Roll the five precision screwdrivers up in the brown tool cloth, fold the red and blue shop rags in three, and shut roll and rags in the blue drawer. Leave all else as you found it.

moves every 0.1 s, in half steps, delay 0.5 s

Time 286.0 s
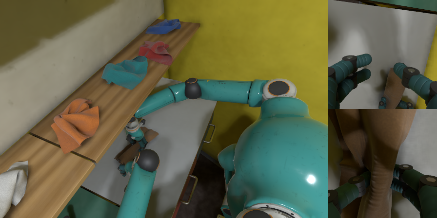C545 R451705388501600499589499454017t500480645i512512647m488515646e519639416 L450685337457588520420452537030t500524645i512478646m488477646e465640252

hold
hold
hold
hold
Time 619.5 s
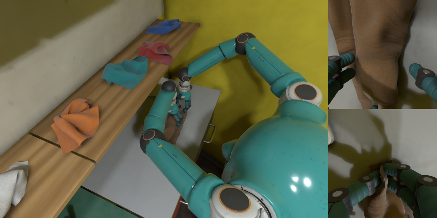C545 R509704449493600495583503444000t500492646i512509647m488509648e578607448 L492699422499600504416497555074t500546645i512455647m488455647e478639347

L480488462508502503500
L481488465508502501500
L484490473506502501500
L489496482504500501500
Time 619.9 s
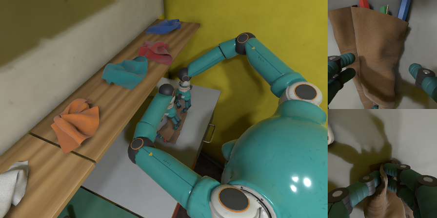C545 R509704449493600495583503444000t500492646i512509647m488509648e578607448 L488696415497599510417492555074t500546645i512455647m488455647e468639338

L495498491
hold
hold
hold
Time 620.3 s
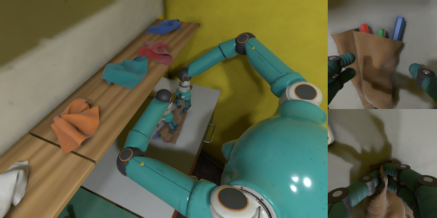C545 R509704449493600495583503444000t500492646i512509647m488509648e578607448 L484693407495598517418486556074t500546645i512455647m488455647e461639328

L500500502500500502500t500491500i500508500m500508500
L502502502499496506500t500488500i500512500m500512500
L504502501501494508500t500488500i500512500m500512500
L508502501500492510500t500499500i500501500m500501500
